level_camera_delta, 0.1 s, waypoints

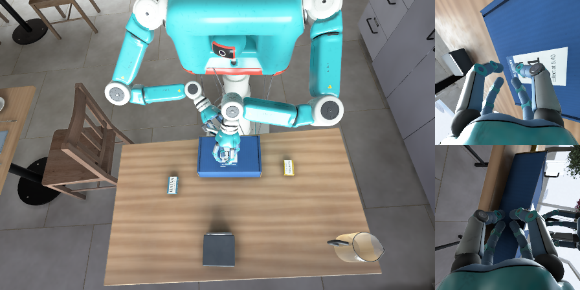R -52 880 458, 53 47 -70, -37 -62 -69, 16, tips 0 -15 123, 14 0 123, 0 15 123, -15 0 123. L -43 816 324, -16 88 -46, -44 35 83, 25, tips 0 19 123, 18 0 123, 0 -19 123, -19 0 123. Base. Camera 918, -8 90 42, 100 9 0

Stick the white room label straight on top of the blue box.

R499500501500501500501t500500500i500500500m500500500r500500500 L497510478500501500499t500500500i500500500m500500499r499500501
